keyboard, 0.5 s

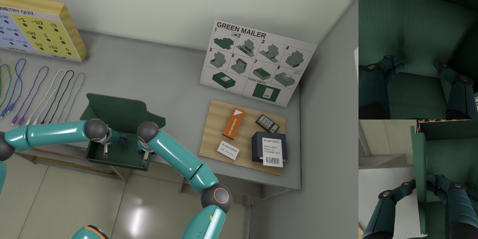R -93 992 307, -5 100 2, -98 -5 17, 15, tips 0 -9 143, 12 23 146, -12 23 146. L -249 994 356, 3 98 19, -100 3 0, 60, tips 0 40 146, 12 -38 146, -12 -37 147. Base. Camera 1855, 2 91 42, 100 -3 0

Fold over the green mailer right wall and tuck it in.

R> x15 thumb 0 4 -2 index 0 -3 -1 middle 0 -3 -1 L> z6
